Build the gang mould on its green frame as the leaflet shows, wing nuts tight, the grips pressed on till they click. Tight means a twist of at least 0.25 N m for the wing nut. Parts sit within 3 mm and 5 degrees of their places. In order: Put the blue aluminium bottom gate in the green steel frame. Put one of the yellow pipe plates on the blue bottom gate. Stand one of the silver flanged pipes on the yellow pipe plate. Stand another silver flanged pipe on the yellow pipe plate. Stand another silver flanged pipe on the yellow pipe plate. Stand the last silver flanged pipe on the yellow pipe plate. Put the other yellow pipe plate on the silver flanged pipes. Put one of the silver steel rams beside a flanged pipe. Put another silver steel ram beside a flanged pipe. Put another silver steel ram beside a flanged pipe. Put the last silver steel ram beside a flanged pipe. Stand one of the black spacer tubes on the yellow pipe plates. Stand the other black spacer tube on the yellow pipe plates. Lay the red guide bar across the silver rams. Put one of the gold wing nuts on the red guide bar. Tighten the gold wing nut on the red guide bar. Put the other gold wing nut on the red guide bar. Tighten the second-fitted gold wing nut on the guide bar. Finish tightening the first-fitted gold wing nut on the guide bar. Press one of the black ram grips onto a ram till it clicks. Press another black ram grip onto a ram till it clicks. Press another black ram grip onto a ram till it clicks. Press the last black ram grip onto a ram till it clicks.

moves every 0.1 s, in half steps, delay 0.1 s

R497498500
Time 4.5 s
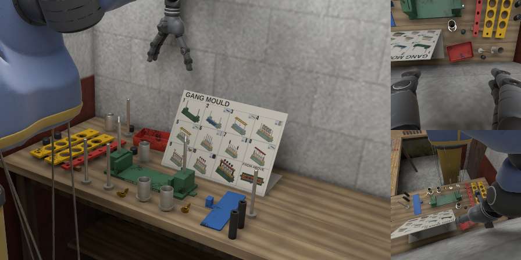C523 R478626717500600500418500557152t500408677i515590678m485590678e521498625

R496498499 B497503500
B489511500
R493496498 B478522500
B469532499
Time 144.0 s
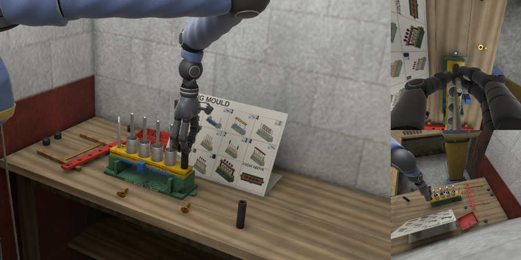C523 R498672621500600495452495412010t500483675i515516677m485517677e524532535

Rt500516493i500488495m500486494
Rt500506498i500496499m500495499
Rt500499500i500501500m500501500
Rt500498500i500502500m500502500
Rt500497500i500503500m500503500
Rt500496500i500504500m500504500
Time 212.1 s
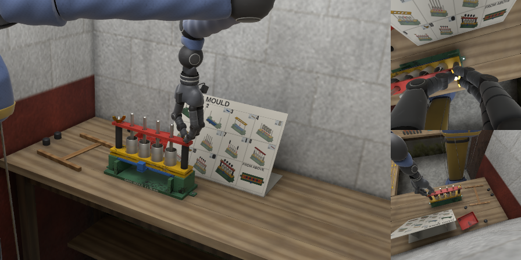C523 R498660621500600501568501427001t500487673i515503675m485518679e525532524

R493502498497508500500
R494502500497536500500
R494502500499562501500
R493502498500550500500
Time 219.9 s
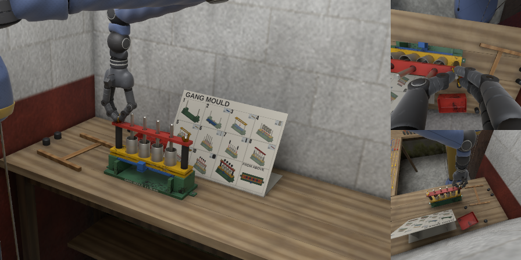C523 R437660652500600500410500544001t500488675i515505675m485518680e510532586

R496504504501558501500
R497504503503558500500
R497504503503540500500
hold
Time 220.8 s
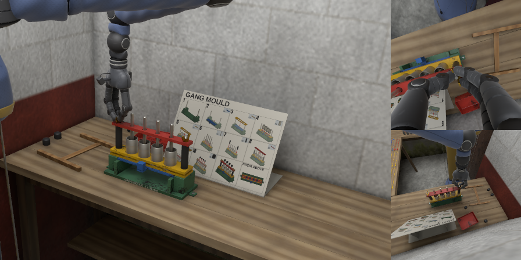C523 R437660652500600499435500576001t500488675i515503675m485519680e510534586

R500504503501552499500
hold
R500504503501508501500
Ri500495497
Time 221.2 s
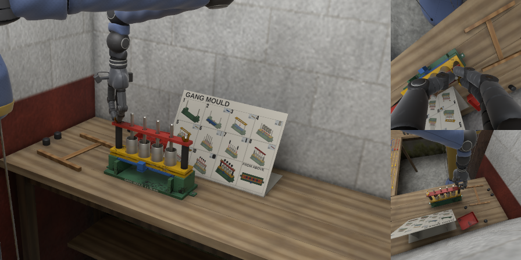C523 R437660652500600499460501591001t500488675i515503674m485520680e510536585

R500504503501506499500
hold
hold
R500504503500470500500t500515493i500497498m500480492
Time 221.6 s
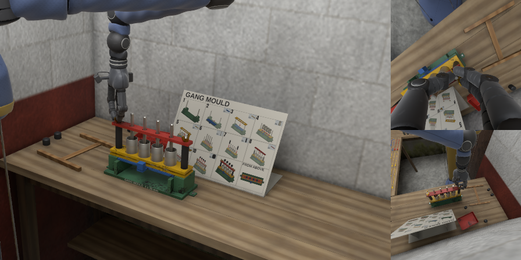C523 R437660652500600499460501592001t500488675i515503674m485520680e511536585

R500500503500440500500t500505498i500499500m500493498
R501476507501448499500t500499500i500500499m500502500e503478494
R501450513501468499500t500497500i500500499m500505501e496438501
R503444523501460499500t500497500i500500499m500507501e489416508
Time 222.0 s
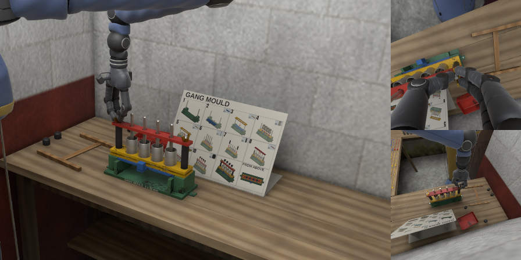C523 R437659653500600499435501576003t500486675i515507676m485517679e510534585

R502460528500440500500t500490501i500512502m500508500e486436514
R502482531500430500500t500482501i500523503m500513498e489470514
R505494534500428500500t500485501i500522503m500510498e491484514
R508506534500428500500t500490501i500516502m500506499e488496520
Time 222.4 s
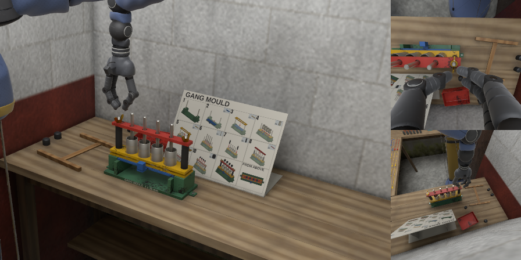C523 R438651658500600500411500546020t500478676i515515676m485526679e507521589

R508510534500428500500i500508501e487494521
R504514533500428500500e493512515
R504516533501430499500t500499500e494518514
R505518534501430499500i500501500
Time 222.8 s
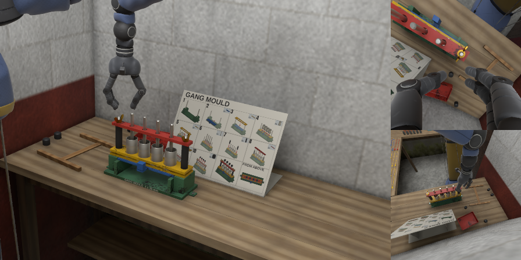C523 R440653666500600499400500496040t500468676i515530678m485532678e505520593

R505520534501430499500
R505528534501430499500
R505530534501430499500e484502527
R505532534500428500500
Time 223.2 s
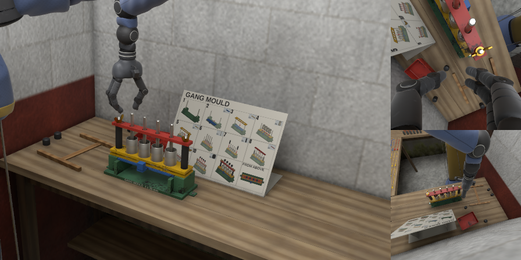C523 R442658673500600500415500447041t500467676i515531678m485532678e502522598

R507536533500428500500
R505542531501430499500
R505546534503430500500e477514534
R505556534501430499500e474514536
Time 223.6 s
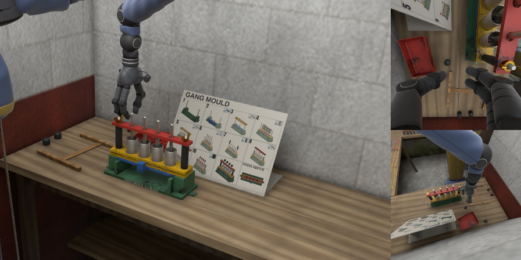C523 R444667680500600499452499412042t500467676i515531678m485532678e497523605

R507566533501430499500e471528542
R505582531501432499500e477556536
R505592528503442500500e488582522
R501592516503460500500e497598508
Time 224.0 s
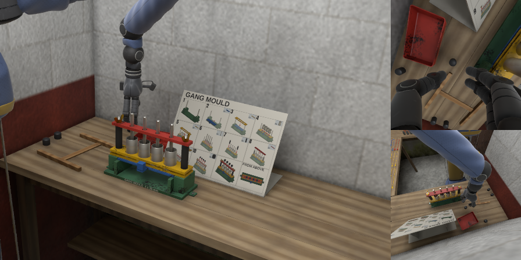C523 R446681687500600499501499400042t500467676i515531678m485532678e491528614

R501568507503480500500
R499536501
R497510500501498499500
hold
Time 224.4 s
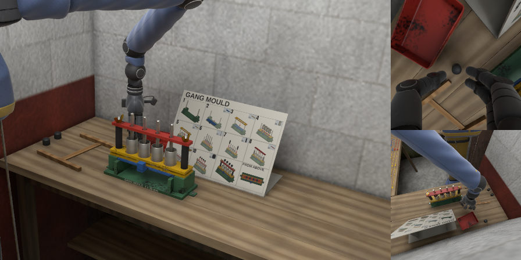C523 R447696690500600500520500402042t500467676i515531678m485532678e490542616

hold
R496518499
R496540499500502500500e500556497
R496548499e506572486
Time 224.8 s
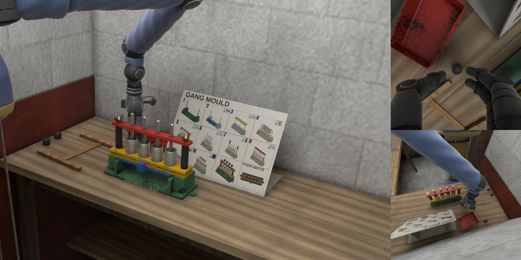C523 R446697690500600500520500402042t500467676i515531678m485532678e490543616

R500540500e503558489
R499532499e497536497
R497524500501500499500
R496514499
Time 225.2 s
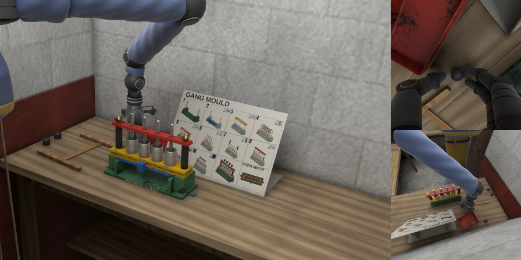C523 R446707690500600500520500402042t500467676i515531678m485532678e490554615

hold
hold
hold
Rt500505500i500496500m500494499
R497496500
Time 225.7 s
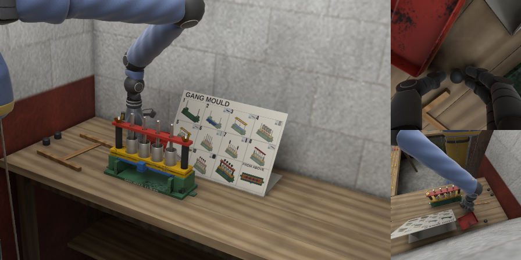C523 R446709690500600500520500402042t500467676i515531678m485532678e490555615

Ri500496500m500494500
Rt500504500i500496500m500496500
Rt500504500i500496500m500496500
Rt500504500i500496500m500495500
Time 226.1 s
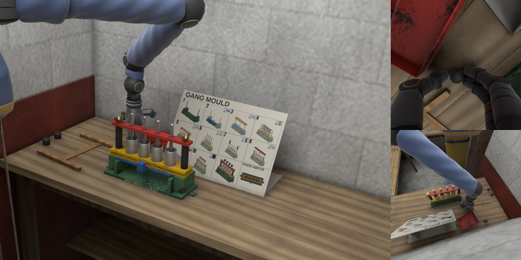C523 R446709690500600500520500402031t500472676i515527678m485526678e490555615

Rt500504500i500496500m500495500
Rt500504500i500496500m500496500
Rt500504500i500496500m500495500
Rt500499500i500496500m500501500
Rt500509497i500494498m500493498
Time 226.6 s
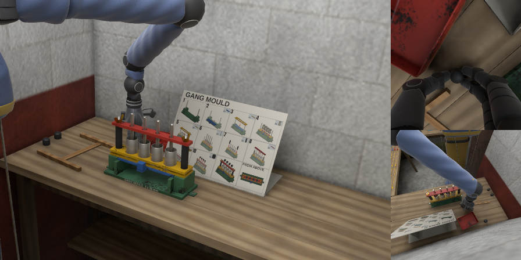C523 R446708690500600500520500402022t500477677i515522678m485521678e490555615

Rt500519492i500487495m500486494
Rt500524490i500484494m500482493
Rt500518493i500487495m500487495
R497486500i500486495m500486495
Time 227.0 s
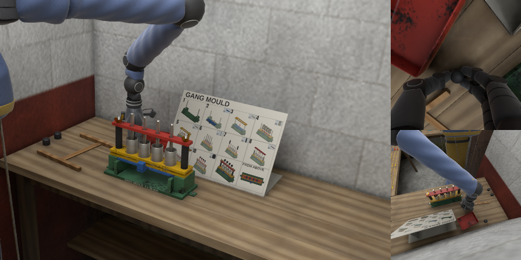C523 R446709690500600500520500402018t500479676i515521678m485519677e490555615

R499464499
R500434494500502500500
R504404487500504500500
R509386477500508500500t500519492i500485494m500485494e532428466
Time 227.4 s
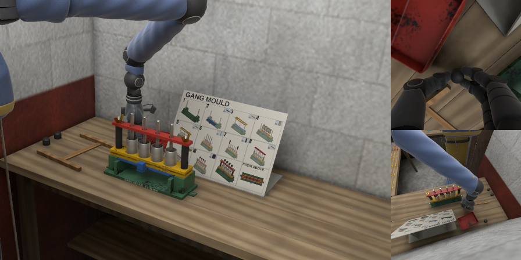C523 R446702689500600501519500402018t500480676i515521678m485519677e492551613

R516380465500512500500t500521491i500483494m500483494
R523382452499516501500t500524490i500481493m500481493
R532388441497518500500t500525489i500480492m500480492e543430433
R539396431497522500500e543436424
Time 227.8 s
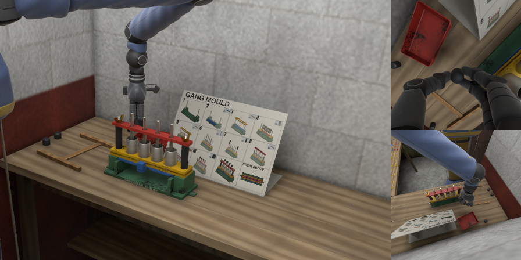C523 R450678683500600502511502401017t500480676i515520678m485519678e500535603

R543404424497526500500e545446414
R546414416496528501500e546454404
R549424410499530501500e545460394
R554432403499532501500e542466386
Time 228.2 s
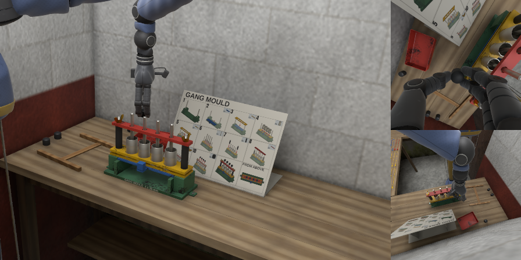C523 R459658667500600501494501400017t500480676i515520678m485519678e510522584

R556440397497534500500
R558450396497534500500
R558462396497536500500
R551478406496532501500e524496390
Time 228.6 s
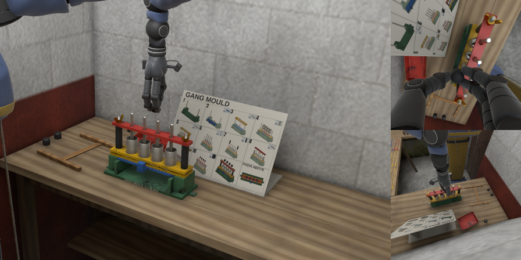C523 R472646647501600502471502404017t500480676i515520678m485519678e519516558

R541494427497524500500
R525506454497516500500
R512512475
R503510492499504499500
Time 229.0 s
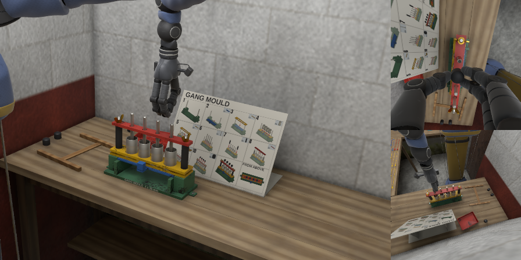C523 R481644631500600501454501411017t500480676i515520678m485519678e522517540

hold
hold
R497496497
hold
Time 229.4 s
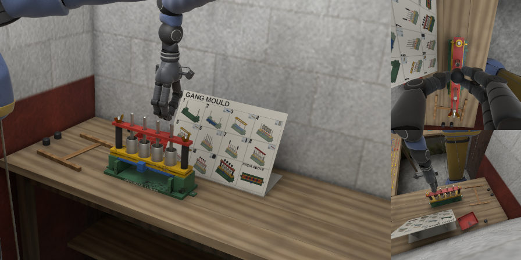C523 R482645630501600500452500412017t500480676i515520678m485519678e523518539

hold
R504502496499500499500
R511504492497500497500
R516506490496500496500
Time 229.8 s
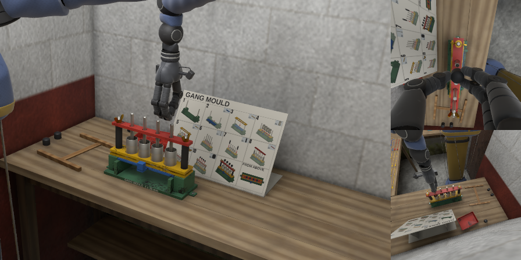C523 R482646629501600500452500412017t500480676i515520678m485519678e523518539

R514506492496500496500
R506510494
R500514497
R499514499
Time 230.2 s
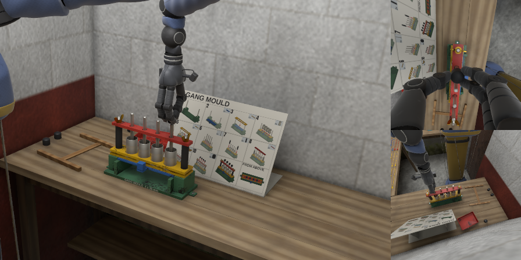C523 R485648628503600497452499412017t500480676i515520678m485519678e523518540

R497514500
R497514500
R497514500
hold
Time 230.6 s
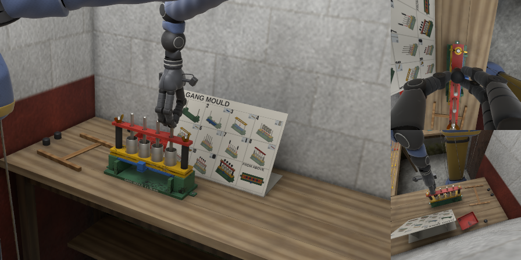C523 R486652628503600497452499412017t500480676i515520678m485519678e523520541

R496502499
hold
hold
R497510500
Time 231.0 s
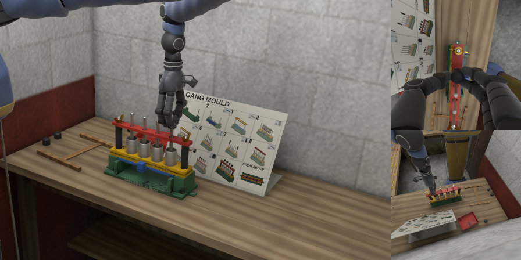C523 R486652628503600497452499412017t500480676i515520678m485519677e523521541

R496516499
R497518497
R497520497
R497522497
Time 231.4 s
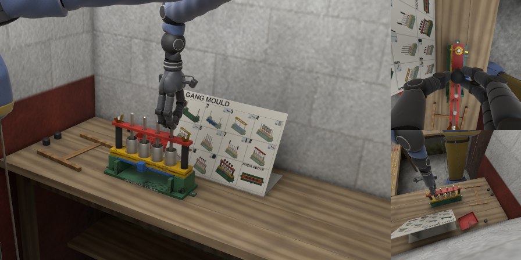C523 R486653628503600498452499412017t500480676i515520677m485519677e523521541

R497518497
R497506497
R496494496
R496490496
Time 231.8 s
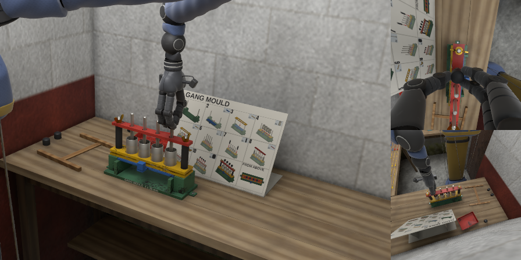C523 R486653628503600497452499412017t500480676i515521677m485519677e523522541

R496488499
R496492499
R496498499
R496502499
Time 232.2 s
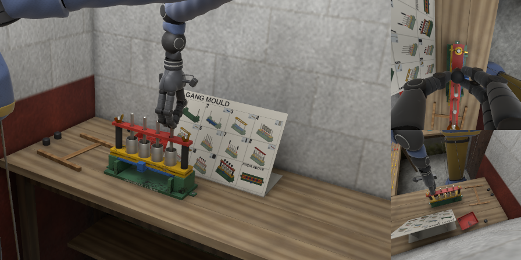C523 R486652628503600497452499412017t500480676i515521677m485519677e523521540

R497502500
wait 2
Rt500519492i500485495m500485495
Rt500506498i500495499m500495499
Rt500499500i500501500m500501500
Rt500498500i500502500m500502500
Rt500497500i500503500m500503500
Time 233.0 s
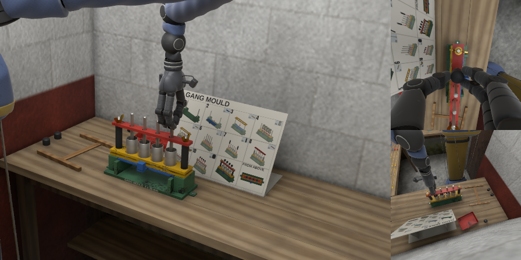C523 R486652628503600498452499412020t500478676i515522678m485520678e523522540

Rt500496500i500504500m500504500
Rt500489500i500510500m500510500
Ri500508500m500510500
Rt500493500i500505500m500507500
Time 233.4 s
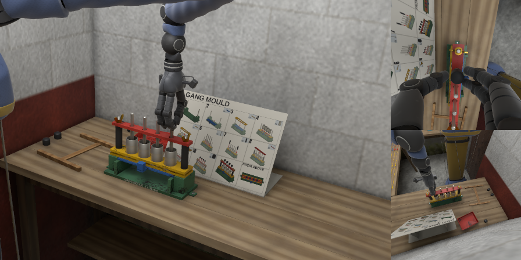C523 R486653628503600497452499412034t500471676i515528678m485527678e523522540

hold
R494492500
R490470504
R479446510
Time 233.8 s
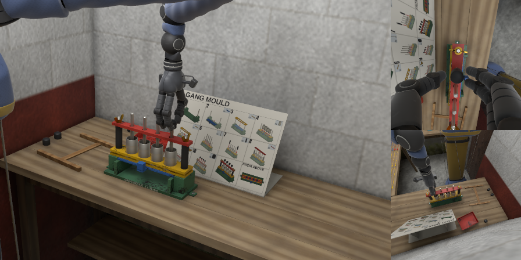C523 R485652628503600497452499412042t500467676i515531678m485532678e523522540

R447440526500500503500
R417454544501500504500e487478558
R399478557501500504500e483488580
R395498561501500504500e482502587
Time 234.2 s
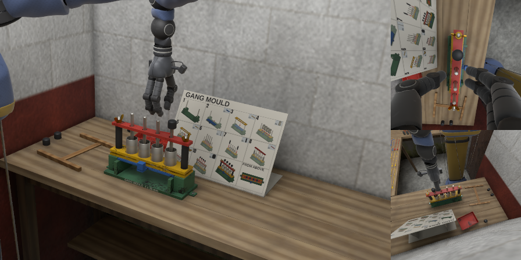C523 R474642634501600499452499412042t500467676i515531678m485532678e521517546

R390514559503500506500e480516589
R393520557e476520593
R393524554504500504500e473524590
R395528555504500504500e471530590
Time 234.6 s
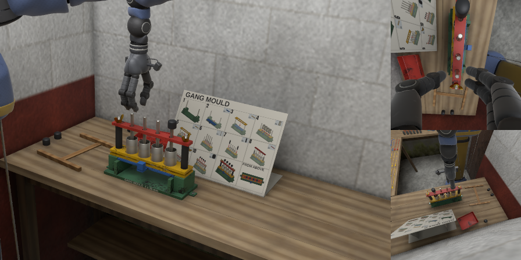C523 R452645647499600500452499412042t500467676i515531678m485532678e516518567

R396530554503500506500e466534589
R396532557503500506500e465538584
R397538555504500504500e461542583
R397538555504500504500e459544582
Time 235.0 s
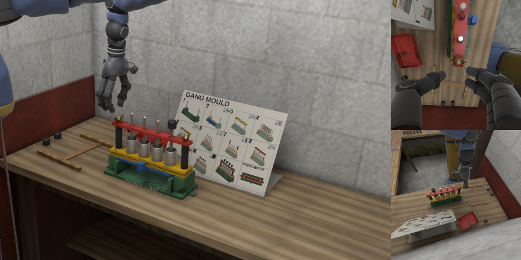C523 R430652659496600501452499412042t500467676i515531678m485532678e508523588

R397538555504500504500e454546581
R399542554504500504500e454546576
R400546552504500504500e447550574
R402544554504500504500
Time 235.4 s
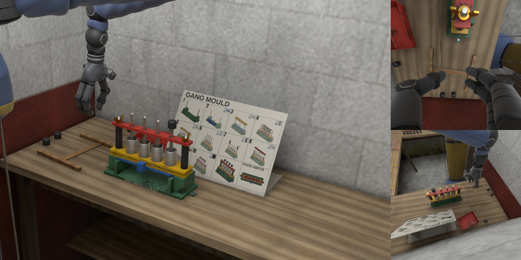C523 R409661670493600503452499412042t500467676i515531678m485532678e497532607

R402548551504500504500
R405544554504500504500e440548561
R403552553504500504500e437550561
R403552553504500504500e431554559
